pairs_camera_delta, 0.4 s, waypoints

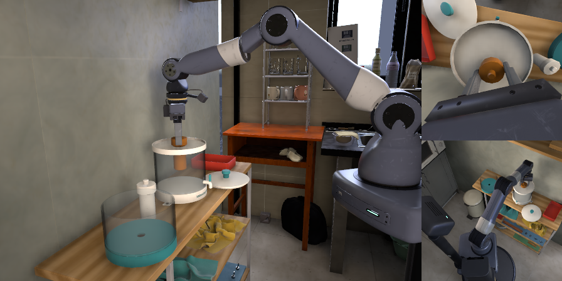R -105 -4 1050, 2 97 23, 7 23 -97, 52. Camera 424, -2 -97 -23

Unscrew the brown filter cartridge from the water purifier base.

position x=+0 y=+0 z=+0 rotation rx=-1.0 ry=-50.0 rz=-11.8 grip=-10
